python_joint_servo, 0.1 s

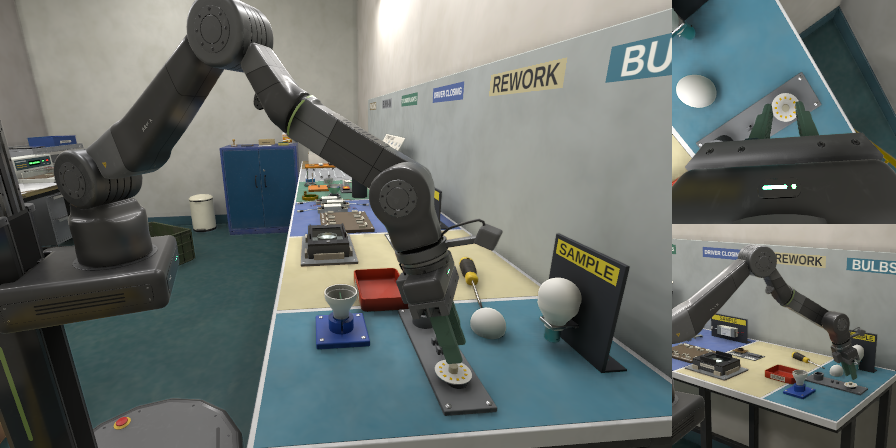R joints 39 64 56 -2 39 5, 588 -512 862, 26 -24 -93, -67 -74 0, 32. Torso joints 480. Camera 309 -865 1169, 29 91 -29, 95 -31 -2
arm.servo_j([0.675, 1.114, 0.984, -0.033, 0.678, 0.085])
arm.gripper.move(0.032)
torso.move(0.480)

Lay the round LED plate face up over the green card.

arm.servo_j([0.676, 1.130, 0.983, -0.033, 0.663, 0.085])
